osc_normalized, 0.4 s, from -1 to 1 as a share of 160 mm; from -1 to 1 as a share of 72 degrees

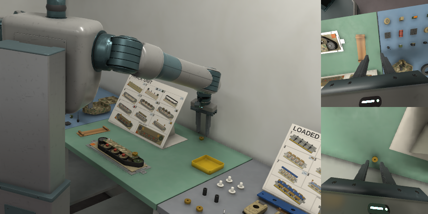R 770 -425 850, 16 -5 -99, 34 94 0, 42. L 646 173 928, 0 0 -100, 48 88 0, 44. Base. Camera -1113 -695 1658, 91 24 -35, 29 -95 8

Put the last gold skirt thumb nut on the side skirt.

[0.007, 0.001, -0.141, 0.000, 0.000, 0.000, 0.35, 0.000, 0.000, 0.000, 0.000, 0.000, 0.000, 0.31, 0.000, 0.000, 0.000]
